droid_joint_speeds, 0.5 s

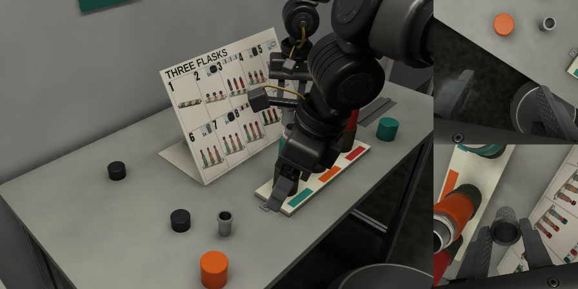R joints 108 2 -109 104 -68 13 -87, 461 -21 190, 1 1 -100, 99 14 1, 33. L joints 131 62 -121 132 -73 5 -35, 442 376 272, 26 -6 -96, -21 -98 0, 74. Torso joints 759. Base. Camera 434 860 687, 18 -79 -58, -97 -23 0

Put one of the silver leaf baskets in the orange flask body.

[0.36, 0.03, 0.24, 0.41, 0.01, 0.27, 0.44, 0.74, 0.00, 0.00, 0.00, 0.00, 0.00, 0.00, 0.00, 0.33, -0.001, 0.000, 0.000, 0.000]
